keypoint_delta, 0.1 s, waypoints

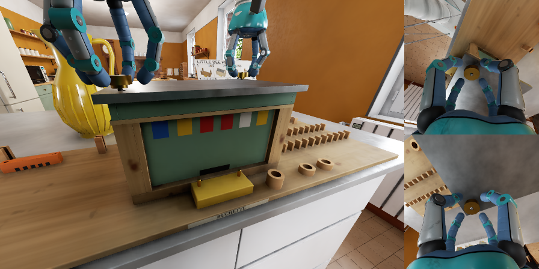R 100 4 392, 0 100 0, -64 0 77, 46, tips 0 -30 123, 30 0 123, 0 30 123, -30 0 123. L -99 4 181, 1 100 -1, -100 1 -5, 46, tips 0 30 123, 30 0 123, 0 -30 123, -30 0 123. Base. Head -17 24. Camera 208, 0 41 91, 100 0 0

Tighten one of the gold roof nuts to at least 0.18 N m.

R502500501499501495495500503t500500500i499500500m500501500r499500500 L501501500496500499505500499t500500500i501500500m500499500r501500500 B500500501 E501500
